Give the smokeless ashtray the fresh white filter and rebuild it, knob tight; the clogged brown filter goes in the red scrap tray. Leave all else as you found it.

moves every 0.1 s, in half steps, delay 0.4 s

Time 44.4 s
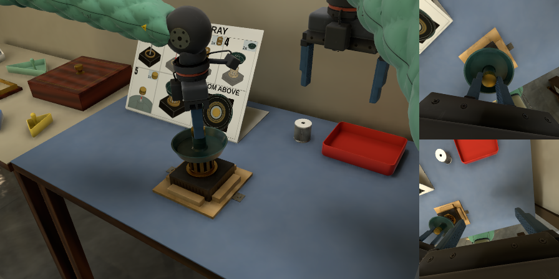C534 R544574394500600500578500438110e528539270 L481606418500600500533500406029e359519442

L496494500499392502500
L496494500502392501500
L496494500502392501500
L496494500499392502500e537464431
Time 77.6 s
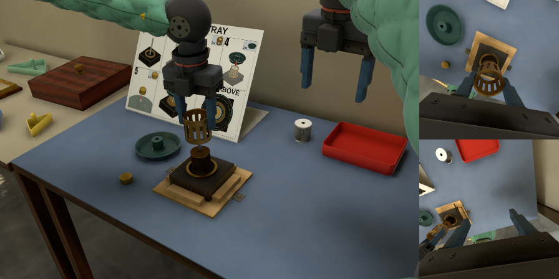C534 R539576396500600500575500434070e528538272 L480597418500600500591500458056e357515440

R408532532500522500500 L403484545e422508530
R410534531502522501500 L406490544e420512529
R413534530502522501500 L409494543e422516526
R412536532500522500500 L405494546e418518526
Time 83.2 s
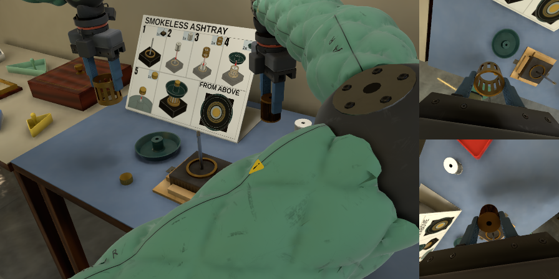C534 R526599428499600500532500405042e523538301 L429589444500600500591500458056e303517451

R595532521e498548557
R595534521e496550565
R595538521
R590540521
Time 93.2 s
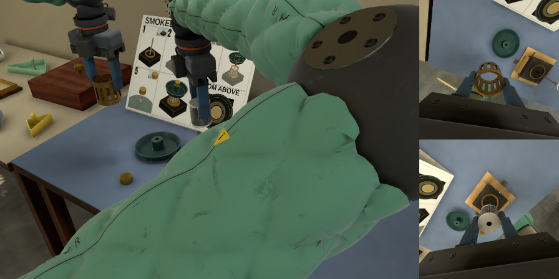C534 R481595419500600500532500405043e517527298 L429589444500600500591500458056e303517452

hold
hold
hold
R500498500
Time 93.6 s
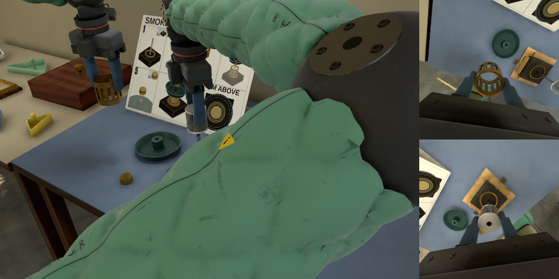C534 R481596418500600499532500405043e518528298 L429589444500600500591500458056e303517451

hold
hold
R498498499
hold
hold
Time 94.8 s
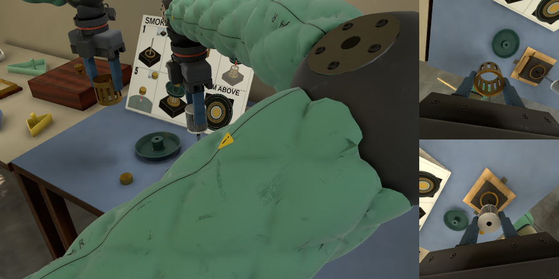C534 R481597419500600499532500405043e518529298 L429589444500600500591500458056e303517451

R499496497
hold
hold
hold
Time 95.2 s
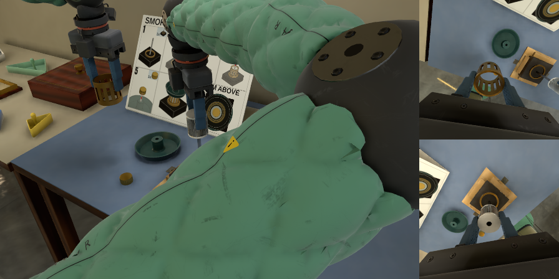C534 R481600419500600499532499405043e519529299 L429589444500600500591500458056e303517451

hold
R497496496
hold
R499496497
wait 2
R498512499
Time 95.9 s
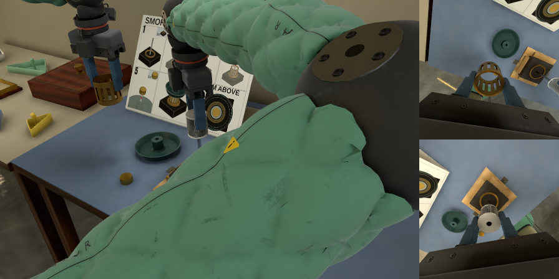C534 R481600418500600499532500405043e519529299 L429589444500600500591500458056e303517451

R498528499e505514516
R499546497e507520517
R499558497e511528519
R499566497e512532522
R499564497e512532522
R499552497e510528521
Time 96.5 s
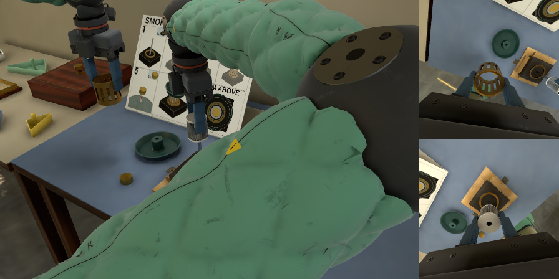C534 R480604419500600500532500405043e519531300 L429589444500600500591500458056e303517452

R499536497
R498522499
R498514499501500498525
hold
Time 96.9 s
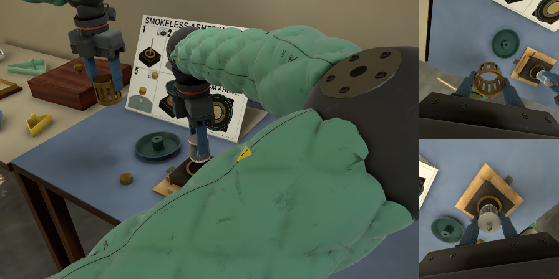C534 R481619418500600499532499405043e522536302 L429589444500600500591500458056e303517452

hold
hold
R501498498
hold
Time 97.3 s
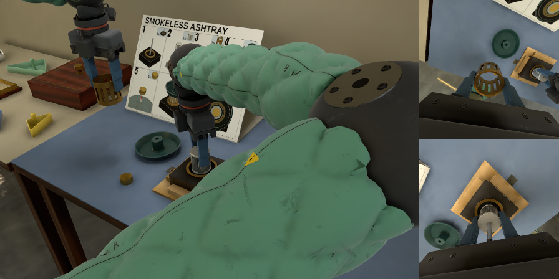C534 R480624418501600500532500405046e522537303 L429589444500600500591500458056e303517452

hold
hold
R499480497
R499460497
R498434499e492484498
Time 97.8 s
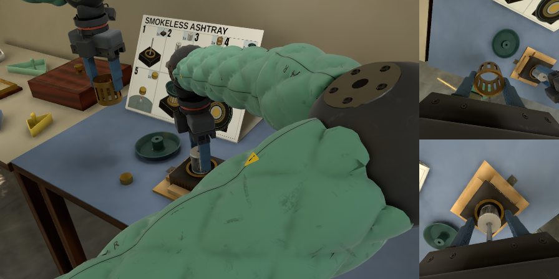C534 R481624419501600500532500405068e522538303 L429589444500600500591500458056e303517452

R498414499e487474495 L499494497
R500420496e488478496 L500482496
R506434492e495488493 L508470493
R532446476e505498476 L537466481
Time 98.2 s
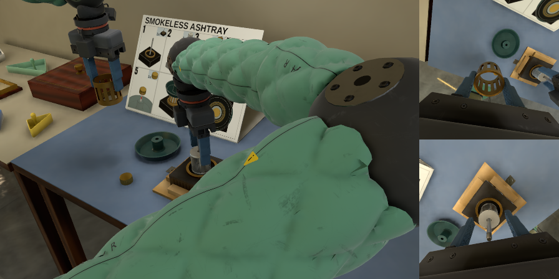C534 R481616419500600500532500405068e521535301 L429589444500600500591500458056e303517452

R559460458e516508454 L567472465
R579472446e523516442 L589484453
R583480441e524522440 L594496451
R582484440500500500500e522524439 L592504450
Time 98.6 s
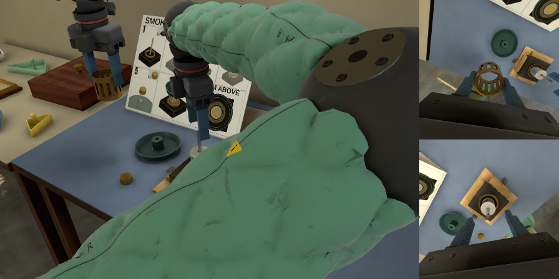C534 R483601416501600500532500405068e520530296 L432584443500600500590500457056e307515450

R578488443e520526443 L587510452
R578490443e518528446 L586516454
R580492444e517528448 L588520455
R580494444e515528452 L583526457
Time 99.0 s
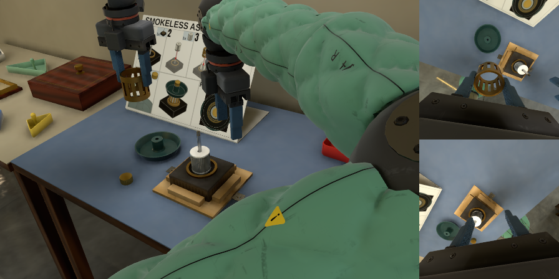C534 R502597404500600500532500405068e525533280 L453583433499600500591501458056e327511446

R580492444e513528453 L576534460
R567494451e511526465 L552542473
R557494459e509522473 L528552485
R536496473e506516488 L507558495
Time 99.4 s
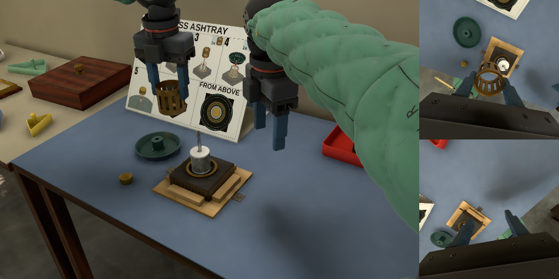C534 R520596392500600500532500405068e528539265 L473588422499600500591501458056e349512441

R520496483e504512496 L498564499
R509496491e503508504 L496548500
L496528500
L498510499
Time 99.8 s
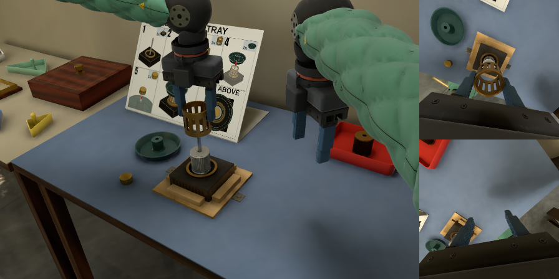C534 R533595383500600500532500405068e530543256 L481600418499600500591501458056e359516440

L498500499
hold
hold
hold
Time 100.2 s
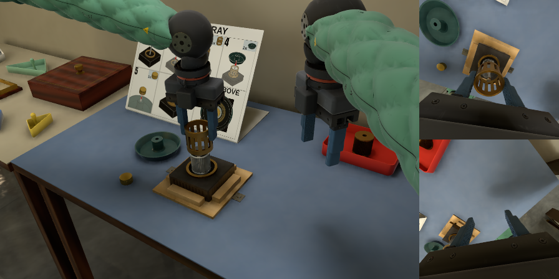C534 R535595382500600500532500405068e529543255 L481608418500600500590500457056e360519442

hold
hold
R495496502 L496496500
L495496502
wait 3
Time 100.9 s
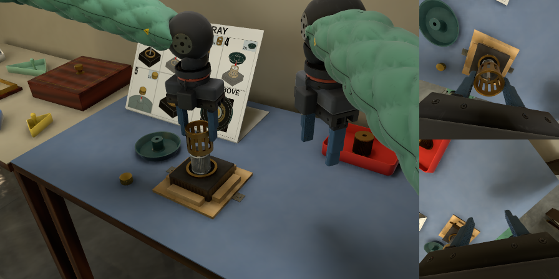C534 R535595382500600500532500405068e529543255 L481608418500600500591500458056e360519442

L496510498
L496526500
L496540500
L497544501
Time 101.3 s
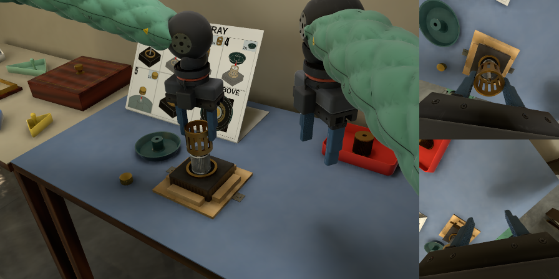C534 R535595382500600500532500405068e529543255 L481608419500600500591500458056e360519442

L497540501
L496530498
L496518498
L498512499
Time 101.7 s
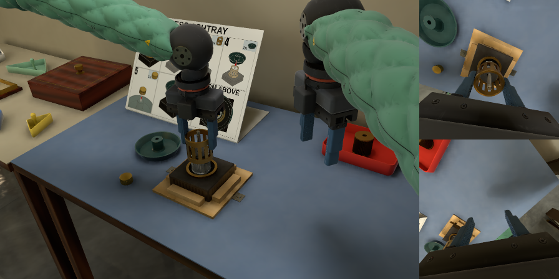C534 R535595382500600500532500405068e529543255 L481617419500600500591500458056e362523443

hold
L496500500
L496498500
hold
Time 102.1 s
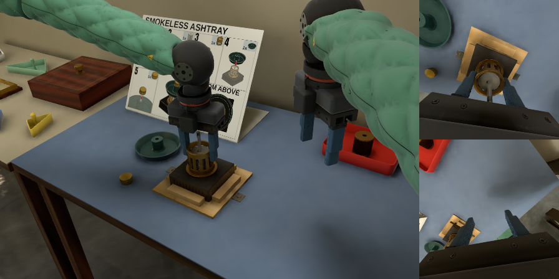C534 R535595382500600500532500405068e529543255 L481622419500600500591500458056e363525444

L498498499500500500523
hold
hold
hold
L496494500
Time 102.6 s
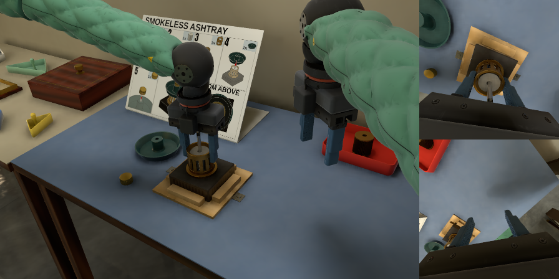C534 R535595382500600500532500405068e529543255 L480623419500600500591500458056e363525445

L496478500e508500497
L498456499e504492493
L498430499e500486491
L497416501500500500471e494484490
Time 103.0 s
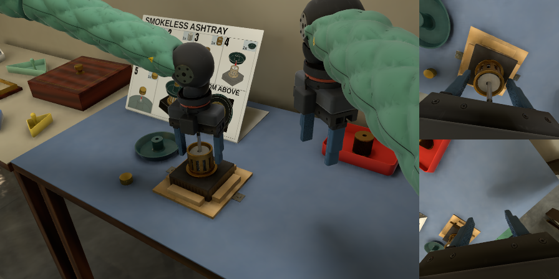C534 R535595382500600500532500405068e529543255 L481623419500600500591500458079e363525445

L492412507e488482492
L483420516e483486498
L463452542e468500515
L445486564e453514530
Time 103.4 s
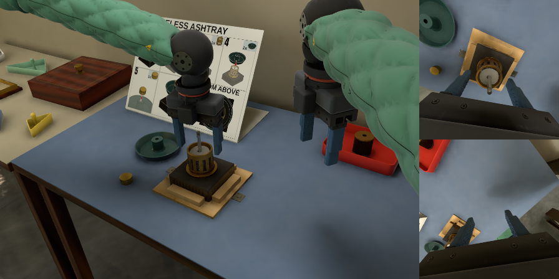C534 R535595382500600500532500405068e530543255 L481612419500600500591500457079e360520442

L435516575e449526539
L433536574e451532540
L434550572e455538540
L442556567e463540537
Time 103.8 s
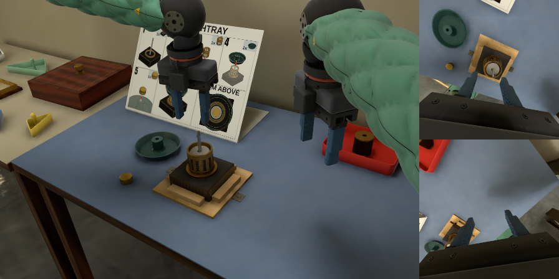C534 R535595382500600500532500405068e530543255 L475599425500600500591500458050e350517445

L445564564e468542537
L448570559e471544535
L456570547e483544529
L466564536e492542525
